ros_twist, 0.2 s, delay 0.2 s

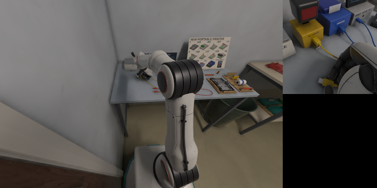R 756 123 8, 23 39 -89, 54 -81 -22, 4, tips 22 47 158, 25 83 157, 9 62 105, -14 57 94, -30 55 85. Base. Camera 21 153 562, 68 -4 -73, -5 -100 0

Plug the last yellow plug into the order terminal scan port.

twist: {linear: {x: -0.002, y: -0.002, z: -0.003}, angular: {x: -0.24, y: -0.17, z: 0.11}}
gripper: {position: 0.001}
thumb: {thumb_x: 0.007, thumb_y: 0.010, thumb_z: -0.007}
index: {index_x: 0.000, index_y: 0.000, index_z: 0.000}
middle: {middle_x: 0.000, middle_y: 0.000, middle_z: 0.000}
ring: {ring_x: 0.000, ring_y: 0.000, ring_z: 0.000}
little: {little_x: 0.000, little_y: 0.000, little_z: 0.000}
cmd_vel: {linear: {x: 0.000, y: 0.000}, angular: {z: 0.00}}
